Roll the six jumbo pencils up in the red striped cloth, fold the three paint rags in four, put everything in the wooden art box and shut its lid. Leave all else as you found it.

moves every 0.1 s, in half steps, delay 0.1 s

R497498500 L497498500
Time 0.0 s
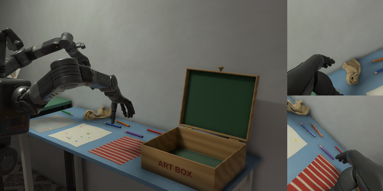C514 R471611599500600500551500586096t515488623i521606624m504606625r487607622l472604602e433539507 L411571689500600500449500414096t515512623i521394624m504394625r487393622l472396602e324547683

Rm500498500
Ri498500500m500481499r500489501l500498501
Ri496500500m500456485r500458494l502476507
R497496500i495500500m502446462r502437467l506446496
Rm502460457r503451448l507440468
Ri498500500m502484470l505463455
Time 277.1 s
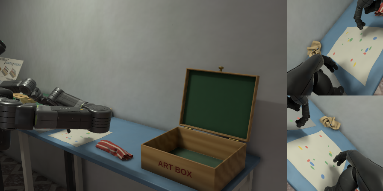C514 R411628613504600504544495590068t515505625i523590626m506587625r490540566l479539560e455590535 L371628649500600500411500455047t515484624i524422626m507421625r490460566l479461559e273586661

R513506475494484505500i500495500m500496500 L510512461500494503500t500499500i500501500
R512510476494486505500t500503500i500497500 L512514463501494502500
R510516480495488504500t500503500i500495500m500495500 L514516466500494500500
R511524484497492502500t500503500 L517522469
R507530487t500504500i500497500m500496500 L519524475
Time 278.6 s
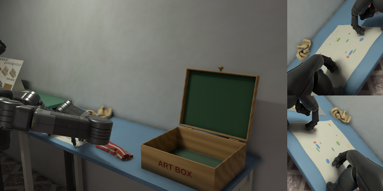C514 R416643606500600499531501595046t515516624i523577626m507577625r490540566l479539560e457596520 L378643636499600499413499451046t515484624i524423626m506422625r490460566l479461559e287595662

hold
hold
hold
R497496500
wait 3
R499500498 L499500498
R499502498 L499502498
R499504498 L499504498
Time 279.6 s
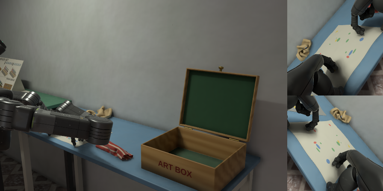C514 R416643606500600499531501595046t515516624i523577626m507578625r490540566l478539560e457596520 L378643636499600499413499451046t515484624i524423626m506422625r490460566l479461559e287595662

R499506498 L499504498
R499506498 L499506498
R499506498 L497508500
Lm501500500
Ri501500500 L497506500
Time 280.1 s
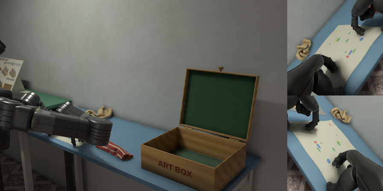C514 R416644606500600500532500595046t515516624i523577625m507577625r490540566l478539560e457597520 L379644636500600500413500451045t515484624i524423625m506423625r490460566l479461559e287596662

R500506500498500501500t500506500i500497500m500498500 Lt500495500i500502500m500502500
R501506502t501519497i500491499m499492498r500500497l501500498 L500506500t501483497i499508499m500508498r500500498l500500498
R501506502t503532491i499484497m499485496 L501506502t502470492i499515497m499514496r500500497
R500504500t504536486i498479495m499481494r500500497l501500497 L501504502t504463486i498521495m499519494r500500497l500500497
R500504500t502523491i498483496m500486496r500500497 L501504502t503474489i498518495m499515495r500500497
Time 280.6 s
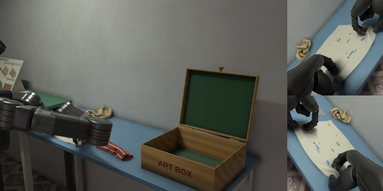C514 R416644607499600500531500595010t517541619i523567624m506565622r490540564l479539558e457597520 L379644637500600500413500451012t516461620i523433624m506434622r490460563l479461557e287596662

R501502502t500504500i499492499m500494500r500500497l501500497 L503502500t501493498i499509498m500507499r500500497l501499498
R502502503t499500501i500495499m500497500l500500499 L503502500t500500501i500506500m500502501r500500498
R501502504t498491505i500500501m500502502r500500501l500500501 L503502500t499510505i501500501m501496503r500500502l500500501
R501504504t497482507i501505502m500506503r500500502l500500503 L504504502t497519507i501495502m501492504r500500502l501501503
R501504504t498480506i501508502m501508503l500500503 L504506502t497522507i501492502m501491503r500500502l500502503
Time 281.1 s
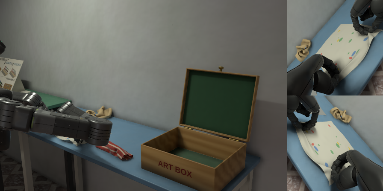C514 R416645607499600499532501595001t517544620i522559623m506560623r490540562l479539556e457598521 L380644637499600500413499451000t517455619i523441623m506440622r490460562l479460556e288596662

R501504504t499487503i502508502m501505502r500500502 L504504502t498514504i501492503m500495502r500500502l500501502
Rt499491502i501506502r500500502l500500502 Lt499510503i501493503m500496502r500500502l500500502
R502506503t500498501m500502501r500500503 L502506503t500502501i501496501r500500503
R502506503t501510498i500498500m499497499r500501500l500500499 L502508503t501488498i500502500m500504499r499500500l500499500
R502504503t502524492i499491497m499490496r500501498l501500497 L502506503t503474491i499510497m499511496r500500498l500500498
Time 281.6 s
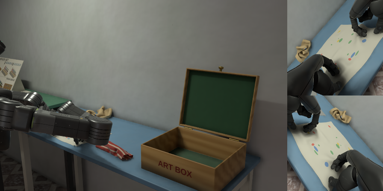C514 R417644609499600499531501595019t515530624i523564625m506565625r490540565l479539560e457597521 L381644638500600500413499451020t515470624i524436625m506435625r490460565l479461559e289596662

R501504504t504536483i498484494m499483493r500500497 L504506502t505463482i498516494m499517492r500500497
R501502504t504529484i498485494m499485493r500500497l501501497 L504504502t504471484i498516494m499515493r500500497l501500497
R501502504t503523487r500500497 L504502502t503477487r500500497
R502502506i498487495m500489495r500500497l500500498 L504502502t503477487i497514495r500500497l501499497
Rt504523487m501488495r500500497l500500498 L504504502t503476486i497515494m500511495r500500497
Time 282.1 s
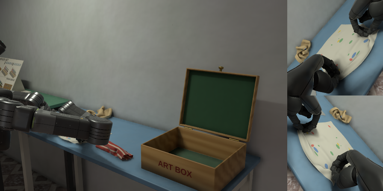C514 R417645610499600499532501595000t516548619i523557622m504557622r490541561l479540555e456598522 L382644638499600500413499451000t517452619i524443623m505445621r490460561l479461556e290596662

R501504504t504523486i497486495m500487494l500500498 Lt504475486l500500498
Rt504524486i497486495m499486494r500501497l500501498 Li497516494m500512495r500499497l500500498
Rt504525485i497485494l500501498 Lt503475485i496517493
Rm501486493r499501498 Lt503475485m501512494l500499498
Rt505526485r499501499l500501499 L500506500t504474484i496518492r499499499
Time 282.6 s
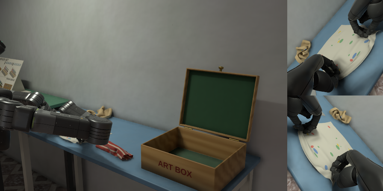C514 R417645611499600499531501595000t515548620i523555623m503555623r491541557l479541552e456598523 L383644639500600500413500451000t517451620i524442624m503447622r490459557l479460552e290596662

Ri497486494 Ll500499499
Rr500502499 Lt503474484r500498499l500499499
Rt505526484i497485494m504487493 Lm500512493
Lr500499499
Rt505527484m503486493
Rm502486492
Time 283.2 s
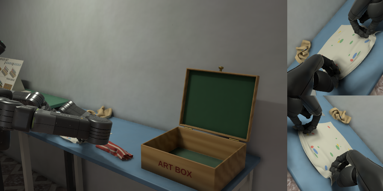C514 R418645611499600499532501595000t515559615i524550622m504549620r490543556l478542551e456598523 L383644639500600500413500451000t517451620i525442624m505447622r490457556l478459551e290596662

Rt504513492i496490496m501494498
Rt500475512i500509504m502514508r500498505l501499504
Rt500479512i501505504m502509508r500497510l501498509
Rm502508507
Rt499482510i501502503m501506506l500499504
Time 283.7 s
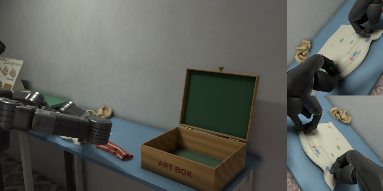C514 R417645611499600499532501595000t516563614i523550623m505543619r490541561l479540555e456598523 L383644639500600500413500451000t517451620i525442624m505447622r490457556l478459551e290596662

Rt499484509i500500502m501504505
Ri500498501m501503504
Ri499496499
Rt500494502i497493497m500500499r500500499l500500499
Rt501509494i494485493m499493495r500500497l500500497
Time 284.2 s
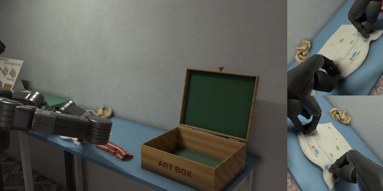C514 R418644611499600500532500595000t517561619i526552626m505542623r490540566l479539559e456597523 L383644639500600500413500451000t517451620i525442624m505447622r490457556l478459551e290596662

Rt503520484i492479489m498487490l501500497
Rt503518486i492480490r500500497
Rt503517488m498489493r500500497l501501498
Rt503516489l501501498
Rr500500497l500500498
Rl500500498
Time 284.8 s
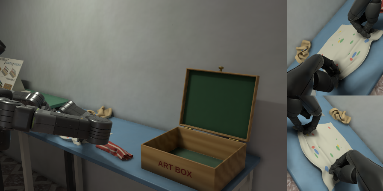C514 R418644611499600500532500595000t516564616i525548624m505539620r490540561l479540555e456598523 L383644639500600500413500451000t517451620i525442624m505447622r490457556l478459551e290596662

Rr500501497l500500498
R499504496l500501498 L497502500
R499498496 L497498500
R499494496r500501499l500501499 L499494498
R498490497l500501499 L499488498
R498486497r499501499 L499484498
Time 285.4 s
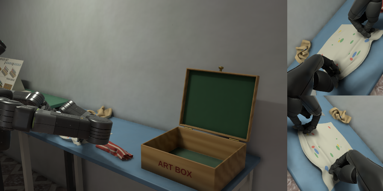C514 R418644611499600499532501595000t516564616i525548624m505539620r490541557l478541552e456597523 L383644639499600499413499451000t517451620i525442624m505447622r490457556l478459551e291596662

R497484500r499501499 L499484498
R499486498 L499486498
R499490498r500501499
Rt500492504i497496498m501506502r500501500 L499496498
Rr500500502l501499502
